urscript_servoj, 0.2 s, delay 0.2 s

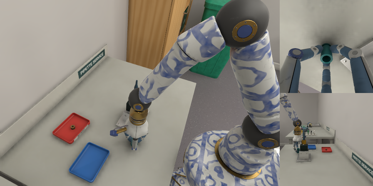R joints -5 29 4 124 -4 27 84, 432 56 784, 1 0 -100, 32 -95 0, 19, tips 0 -17 146, 15 9 145, -15 9 145. Torso joints 468. Base. Camera 319 432 1433, 21 -69 -69, -93 -37 9
servoj([-0.0931, 0.5035, 0.0676, 2.1612, -0.0784, 0.4742, 1.4682])
rq_move(221)
set_thumb([0.000, -0.017, 0.146])
set_index([0.015, 0.009, 0.145])
set_middle([-0.015, 0.009, 0.145])
set_torso([0.468])
set_base([0.000, 0.000, 0.0000])

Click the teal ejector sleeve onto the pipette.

servoj([-0.0024, 0.3679, 0.1680, 2.1440, -0.1016, 0.6331, 1.3587])
rq_move(248)
set_thumb([0.000, -0.007, 0.140])
set_index([0.002, 0.001, 0.138])
set_middle([-0.002, 0.001, 0.138])
set_base([0.000, 0.000, 0.0004])
